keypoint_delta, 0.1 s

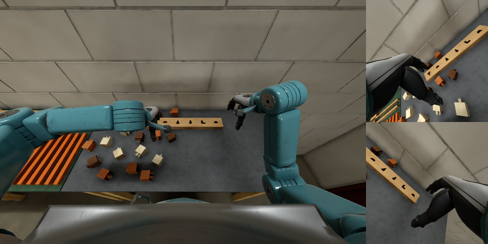R 213 391 328, -1 100 0, -5 0 100, 90, tips 15 -6 124, 21 98 125, 4 100 125. L -115 414 288, -1 100 0, 2 0 -100, 90, tips 15 6 124, 21 -99 125, 4 -100 125. Base. Camera 641, 0 79 61, 100 0 0

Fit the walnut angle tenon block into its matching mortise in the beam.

R480523491505500520476500471t500513500i500488500m500488500 L473521496482497520472498475t500487500i500512500m500512500 B500500500
